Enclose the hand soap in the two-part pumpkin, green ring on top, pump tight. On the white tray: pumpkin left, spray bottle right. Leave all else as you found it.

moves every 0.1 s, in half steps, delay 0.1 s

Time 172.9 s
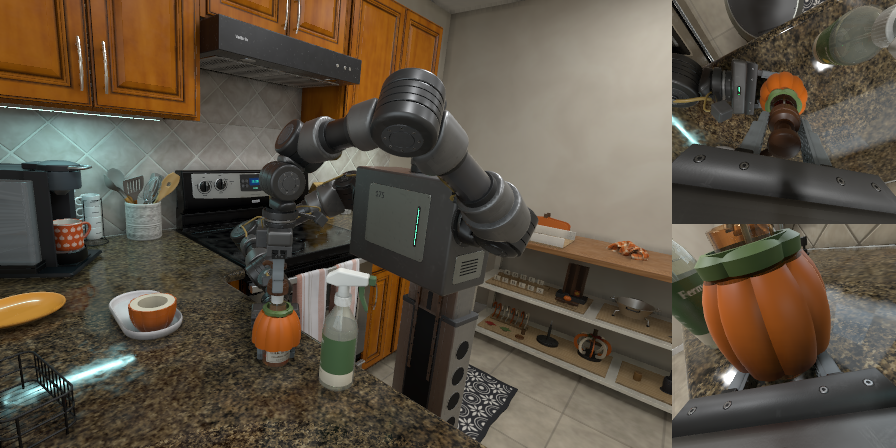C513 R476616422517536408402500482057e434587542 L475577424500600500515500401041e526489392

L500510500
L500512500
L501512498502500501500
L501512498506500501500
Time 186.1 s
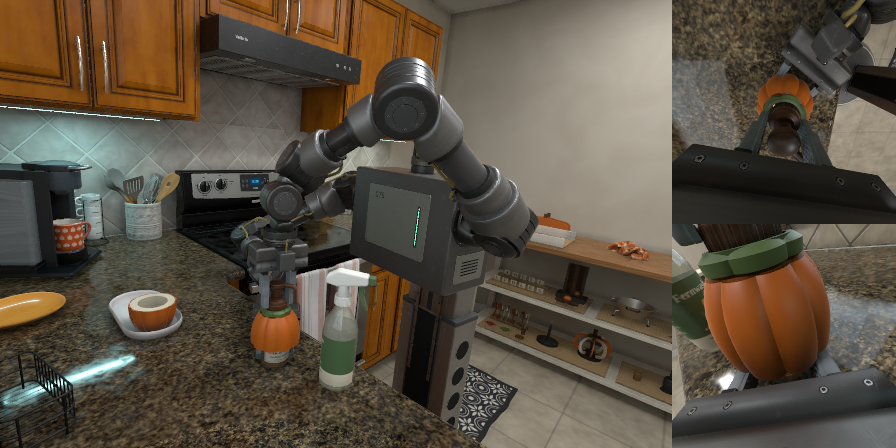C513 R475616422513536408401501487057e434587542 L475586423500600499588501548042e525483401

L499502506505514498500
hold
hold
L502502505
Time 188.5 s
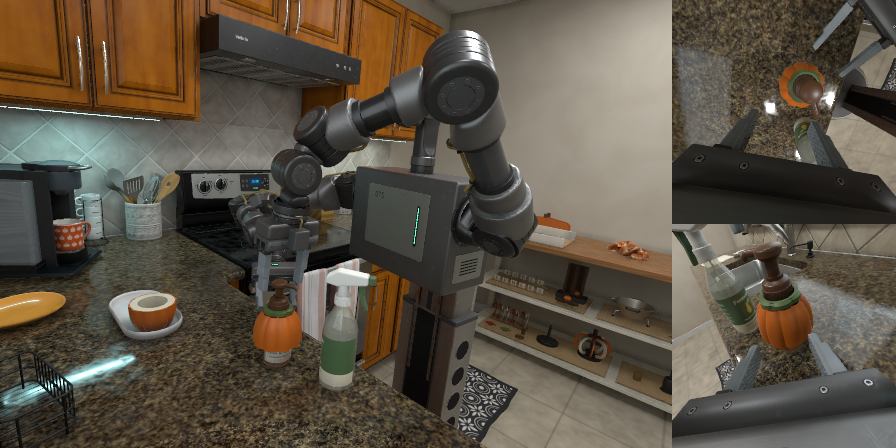C513 R473595442523544413404498473064e425563557 L479570408489599506569503572069e543477385

R504382506525478508500 L528498386512416522500e592542403
R504380506526476511500 L528496386506416523500e586542418
R504384502526476511500 L528500382502416523500e578532439
R502384492526474511500 L526500377499414524500e570532450
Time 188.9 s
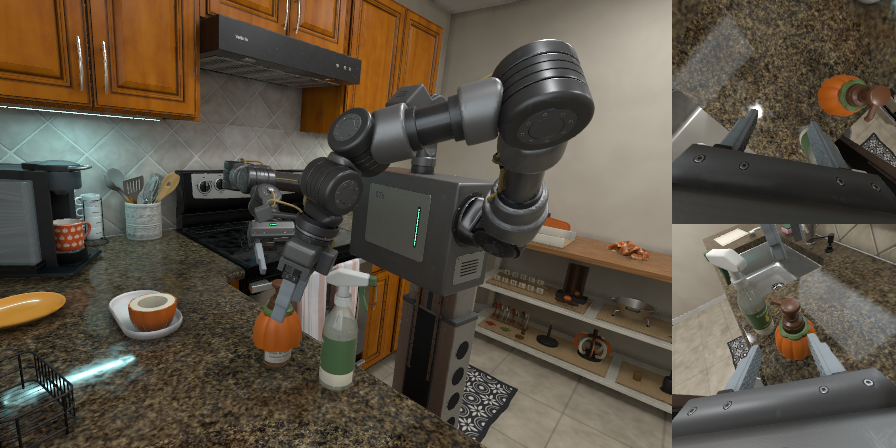C513 R473572443533559426409498458064e422533549 L485570385471596503516502599069e562484365

R499398475526474511500 L528498378496416525500e556534459
R497438440527474514500 L528500386493424523500e544528471
R496480415524474514500 L525498401493434519500e530528475
R496524424520478514500 L519500422495448515500e517528479
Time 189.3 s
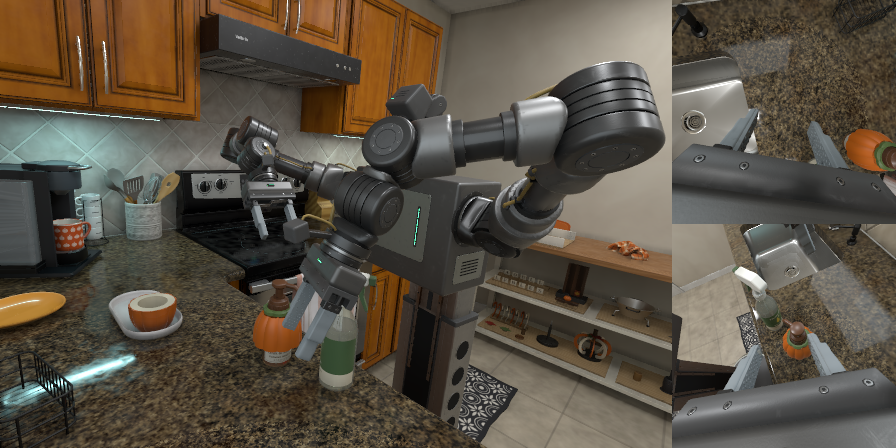C513 R473553438539573444418500443064e426511535 L491570361459589480460502591069e575490357

R495546453514482512500 L514500446497464510500
R497544483509490509500 L505498471497478505500
R497526501504494506500 L503496490496488503500
R499510506501498503500
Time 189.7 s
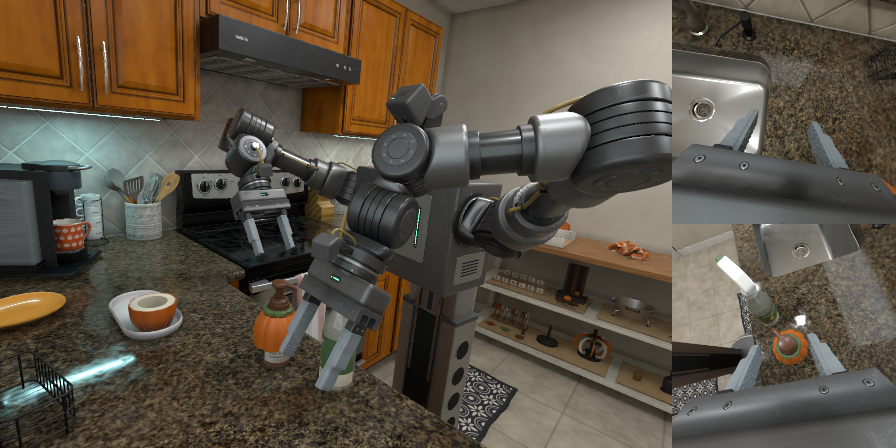C513 R473559426539582459426501432064e431506517 L494570348460585467435499576069e578494354

hold
hold
hold
hold
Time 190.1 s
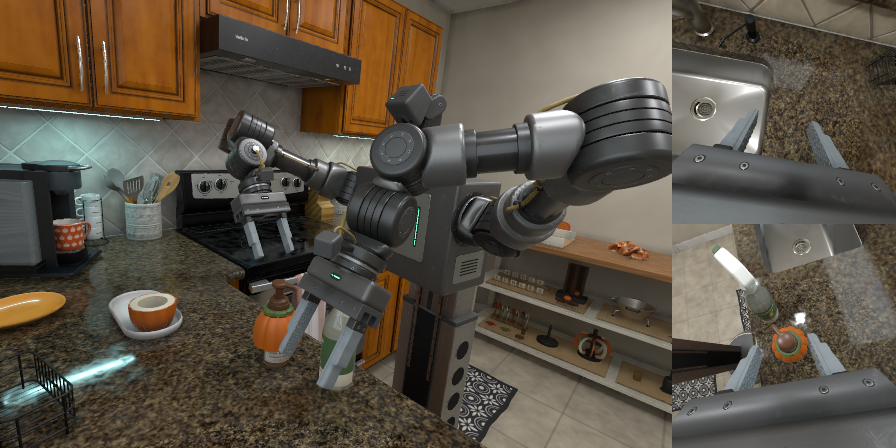C513 R473561427538583459427500432064e431506516 L494570348460585465434500575069e577494354

L499498502
hold
R501504498500498500500
R504514496500494500500
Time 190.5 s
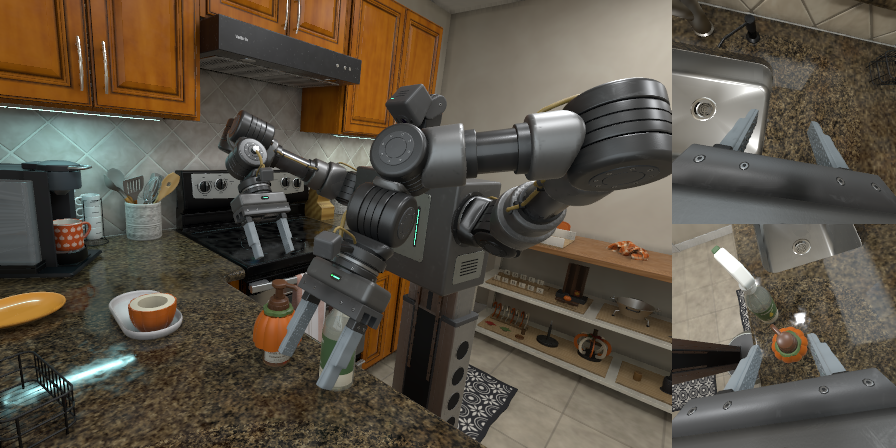C513 R473561427538583459427500432064e431506516 L494570348460585465434500575069e577494354

R511528492500488500500
R514542489500484500500
R518554487500484500500
R519562485500490500500
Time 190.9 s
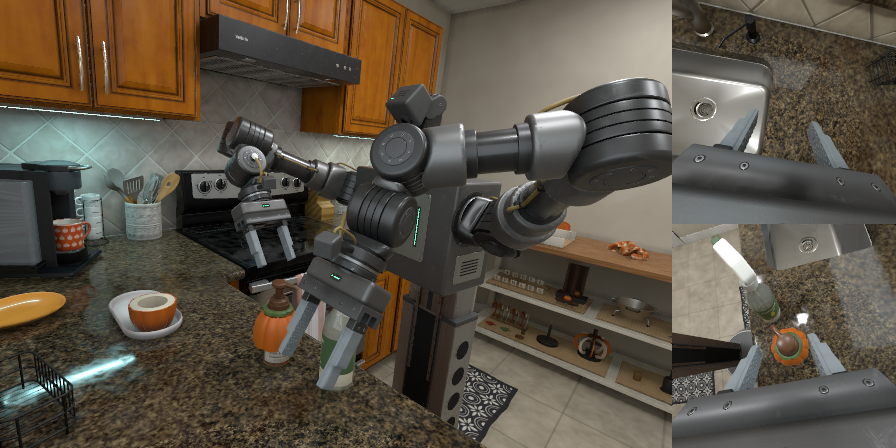C513 R474566425541583462432500427064e431509513 L494570348460585465434500575069e577494354

R519560485
R515550488
R511536492
R506522496
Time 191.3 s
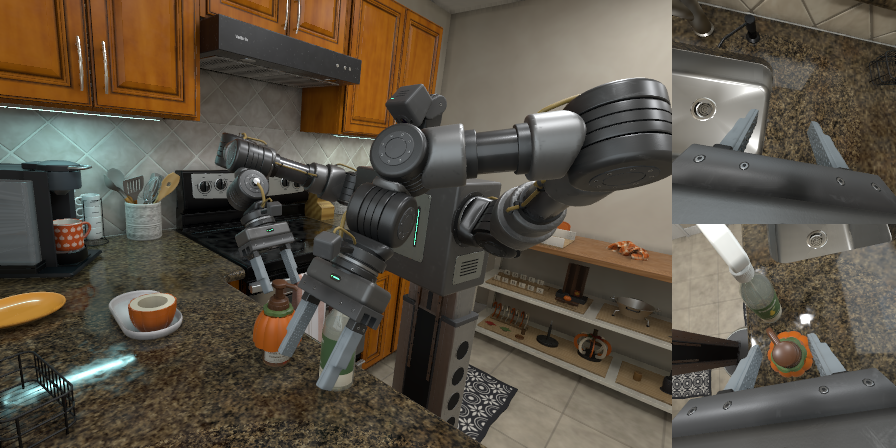C513 R478577422543583464436500424064e431516508 L494570348460585465434500575069e577494354

R504514497
R503506499
hold
R500500500500500500460
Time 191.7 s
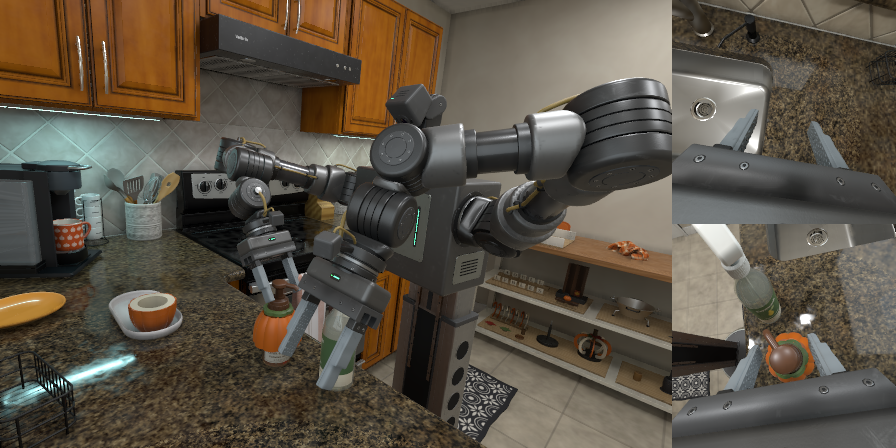C513 R479581422543583464435500424064e430519507 L494570348460585465434500575069e577494354

R500500500500500500460
R500500500500500500460
R502500501500500500460
R500500500500500500460
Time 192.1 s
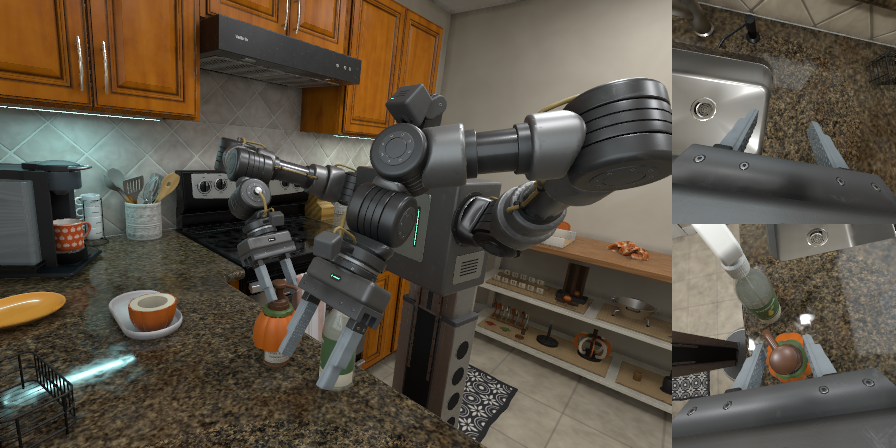C513 R479581422543583464435500424044e430519506 L494570348460585465434500575069e577494354

R500500500500498500490
R500500500500500500490
R500500500500500500490
hold
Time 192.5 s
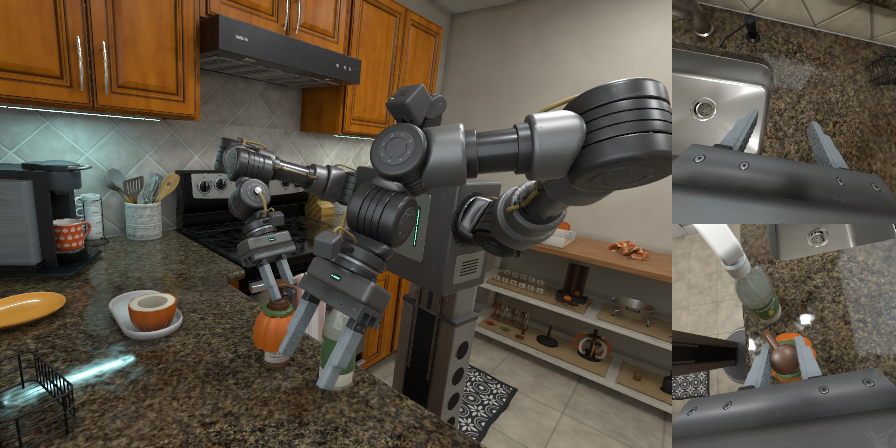C513 R479581422543583464436500423031e430519506 L494570348460585465434500575069e577494354

hold
hold
hold
hold
